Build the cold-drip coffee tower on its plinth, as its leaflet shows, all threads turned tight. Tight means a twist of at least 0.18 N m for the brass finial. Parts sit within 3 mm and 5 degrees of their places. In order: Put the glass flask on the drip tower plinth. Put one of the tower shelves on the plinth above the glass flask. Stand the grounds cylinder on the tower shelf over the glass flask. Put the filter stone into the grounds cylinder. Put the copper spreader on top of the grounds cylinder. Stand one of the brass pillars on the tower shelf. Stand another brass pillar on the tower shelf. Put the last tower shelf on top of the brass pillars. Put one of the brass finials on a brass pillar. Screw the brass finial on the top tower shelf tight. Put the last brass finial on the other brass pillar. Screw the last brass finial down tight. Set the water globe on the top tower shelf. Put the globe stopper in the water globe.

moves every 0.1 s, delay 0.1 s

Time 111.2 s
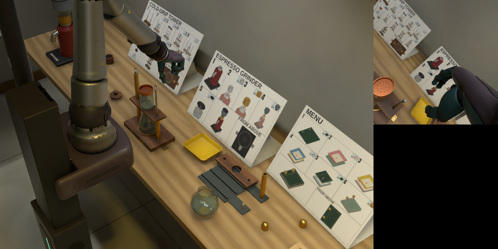C541 R485762616501600502560497580048t515515624i524578626m506578625r490540566l479539560e436642547

R551526453500510500500
R551526453500510500500e536510507
R551526453500510500500
R551526453500510500500
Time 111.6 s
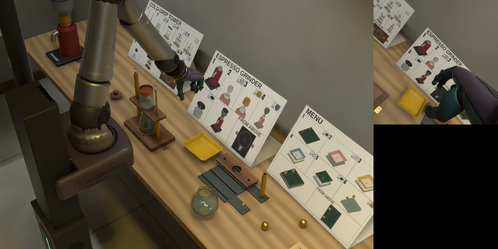C541 R502771601501600502569498573048t515515624i524578626m506578625r490540566l479539560e448644548

R550526453499510500500
R550526453499510500500
R550526453499510500500
R551526453500510500500
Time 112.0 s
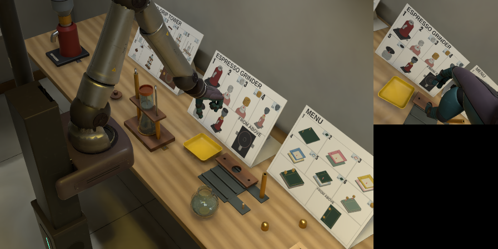C541 R519780587501600501577499564048t515515624i524578626m506578625r490540566l479539560e462649550

R550526453500510500500
R550526453500510500500
R550526453500510500500e543526486
R551526453500510500500e541528483
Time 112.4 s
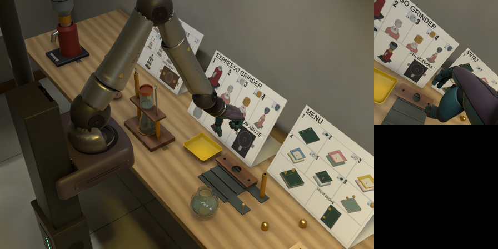C541 R536789572500600501583499555048t515515624i524578626m506578625r490540566l479539560e477656547

R550526453500510500500e540529481
R550526454500510500500
R548525456499509500500
R545525459499509500500
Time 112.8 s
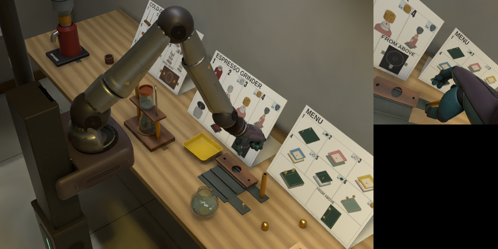C541 R554798557500600501589500545048t515515624i524578626m506578625r490540566l479539560e491665540

R537524466500507499500
R526522475500505499500
R515517485500503499500
R507509492
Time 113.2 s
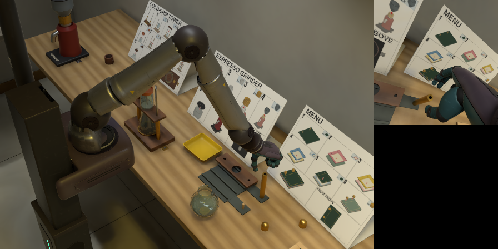C541 R566806546500600500592500538048t515515624i524578626m506578625r490540566l479539560e501675532

R502503497
hold
hold
hold
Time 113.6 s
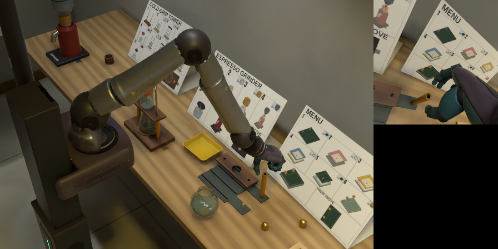C541 R567807545500600500593500538048t515515624i524578626m506578625r490540566l479539560e502677532

hold
hold
R498499501
hold
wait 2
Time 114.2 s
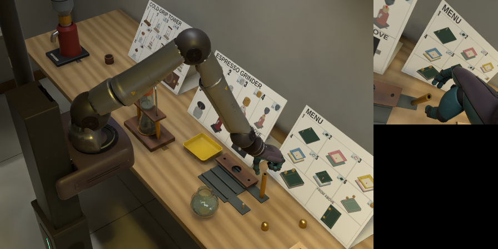C541 R567807546500600500593500538048t515515624i524578626m506578625r490540566l479539560e502677533

hold
R499511500t500505500i500494500m500495500
R499522500
R499528500t500505500i500494500m500495500
R500525500t500504500i500494500m500495500
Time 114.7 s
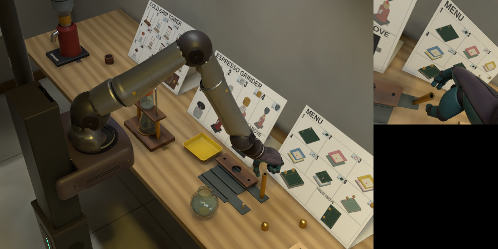C541 R567812546500600500593500538039t515519624i524573626m506574625r490540566l479539560e504680534

R499516500500501500500t500504500i500494500m500495500
R499508500t500504500i500494500m500495500
Rt500504500i500494500m500495500
Rt500504500i500494500m500495500
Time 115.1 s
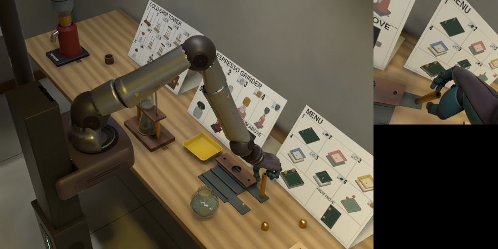C541 R567817546500600500593500537029t515523624i524566626m506569625r490540566l479539560e506685537

Rt500504500i500493500m500495500
Rt500504500i500493500m500495500
Rt500505500i499493500m500495500
Rt500505500i499493499m500495500
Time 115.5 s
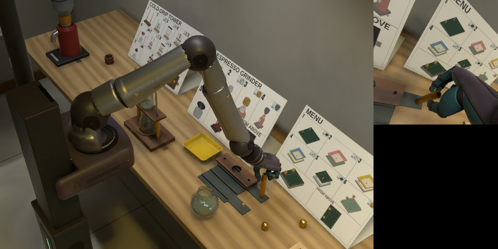C541 R567817546500600500593500537019t515527624i524559626m506563625r490540566l479539560e506686537

Rt500505500i500493499m500495500
Rt499500500i500498499m500495500
Rt500503499i500499499m500499499
Rt501508498i499498499m500498499r500500499l500500499
